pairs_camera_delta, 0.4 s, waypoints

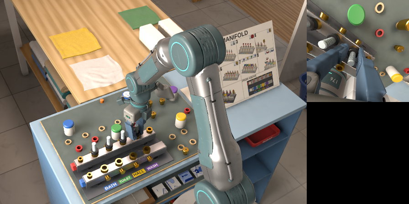R -55 108 1439, -5 71 70, 62 -53 58, 25. Base. Camera 1172, 5 -71 -70

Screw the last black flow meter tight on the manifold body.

position x=+3 y=+0 z=-1 rotation rx=-0.8 ry=+8.1 rz=+7.5 grip=+15 | base forward=+0 left=+0 turn_left=+0.0
